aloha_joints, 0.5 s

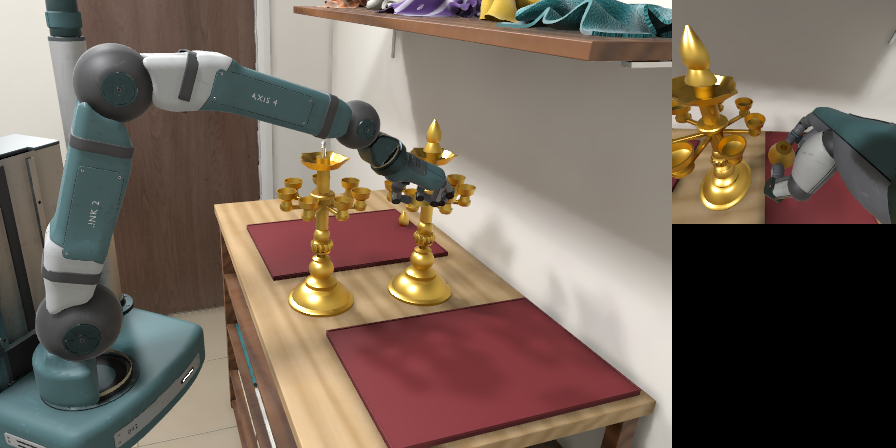R joints -46 8 100 25 44, 450 451 257, -10 49 -87, 98 22 1, 20, tips 17 22 107, 17 69 108, 6 45 63. Torso joints 472. Base. Camera 635 -510 619, -32 87 -39, 93 35 3
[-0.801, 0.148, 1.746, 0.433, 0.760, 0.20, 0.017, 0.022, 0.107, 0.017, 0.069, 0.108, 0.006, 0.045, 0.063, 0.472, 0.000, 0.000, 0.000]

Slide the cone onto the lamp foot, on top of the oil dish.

[-0.952, -0.045, 1.756, 0.625, 0.763, 0.05, 0.017, 0.026, 0.105, 0.018, 0.062, 0.105, 0.006, 0.045, 0.063, 0.472, 0.000, 0.000, 0.000]
